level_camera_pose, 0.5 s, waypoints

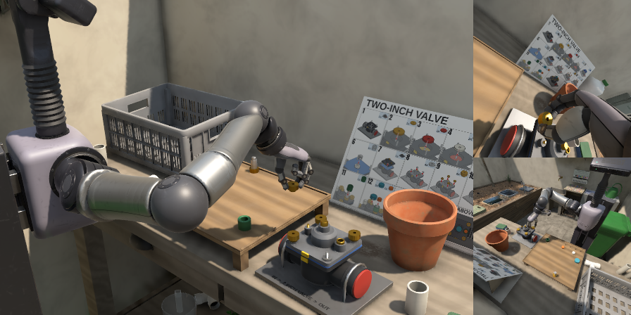R 99 570 1081, 0 100 1, 93 -1 36, 19, tips 13 24 104, 21 56 105, 6 56 105, -9 37 47. Base. Camera 768, -2 42 91, 100 4 0
R525642520500600501593499536019t500500500i500500500m500500500r500500500 B500500500

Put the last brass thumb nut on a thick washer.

R538645486500600501600500502005t502513496i499494498m500493498
